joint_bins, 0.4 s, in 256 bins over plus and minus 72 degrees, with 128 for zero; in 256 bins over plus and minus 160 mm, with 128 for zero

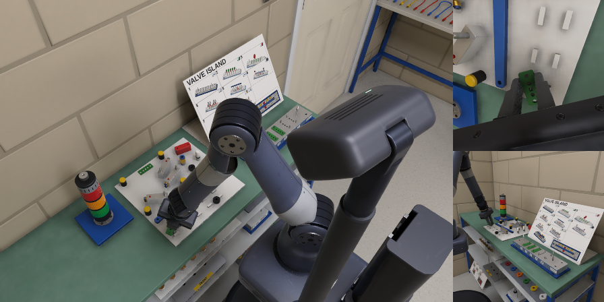R joints -35 38 112 -42 17 137, 415 195 837, 34 0 -94, -84 -46 -30, 21. Torso joints 497. Base. Camera -132 506 1904, 46 -46 -76, -71 -71 0

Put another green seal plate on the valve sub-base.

141 105 131 166 143 68 0 128 128 128 128
